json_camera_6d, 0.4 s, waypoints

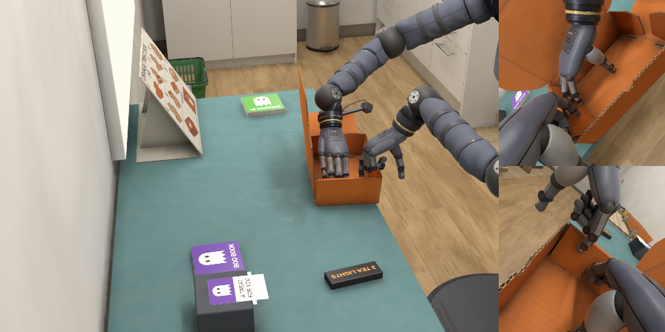R 238 36 1780, 5 93 36, 2 35 -93, 94, tips 16 -8 124, 21 101 125, 4 100 125, -12 101 121, -28 101 104. L 331 22 1698, 11 91 40, 98 -4 -19, 57, tips 15 2 125, 14 -95 125, 6 -44 74, -10 -41 68, -21 -40 59. Base. Camera 952, -4 -87 -50
{"right": {"position": [0.238, 0.036, 1.780], "rotation": [0.999, -0.051, 0.004, 0.021, 0.355, -0.935], "gripper": 0.094, "thumb": [0.016, -0.008, 0.124], "index": [0.021, 0.101, 0.125], "middle": [0.004, 0.100, 0.125], "ring": [-0.012, 0.101, 0.121], "little": [-0.028, 0.101, 0.104]}, "left": {"position": [0.331, 0.022, 1.698], "rotation": [0.160, -0.418, 0.894, 0.981, -0.036, -0.192], "gripper": 0.057, "thumb": [0.015, 0.002, 0.125], "index": [0.014, -0.095, 0.125], "middle": [0.006, -0.044, 0.074], "ring": [-0.010, -0.041, 0.068], "little": [-0.021, -0.040, 0.059]}, "base": [0.000, 0.000, 0.000]}

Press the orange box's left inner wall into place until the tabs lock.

{"right": {"position": [0.239, 0.041, 1.784], "rotation": [0.999, -0.053, 0.003, 0.022, 0.349, -0.937], "gripper": 0.093, "thumb": [0.015, -0.006, 0.125], "index": [0.021, 0.101, 0.125], "middle": [0.004, 0.102, 0.125], "ring": [-0.013, 0.101, 0.121], "little": [-0.028, 0.101, 0.105]}, "left": {"position": [0.311, 0.038, 1.654], "rotation": [0.126, -0.739, 0.662, 0.989, 0.040, -0.143], "gripper": 0.057, "thumb": [0.015, 0.002, 0.125], "index": [0.015, -0.096, 0.125], "middle": [0.006, -0.044, 0.074], "ring": [-0.010, -0.040, 0.067], "little": [-0.021, -0.040, 0.059]}, "base": [0.000, 0.000, 0.000]}
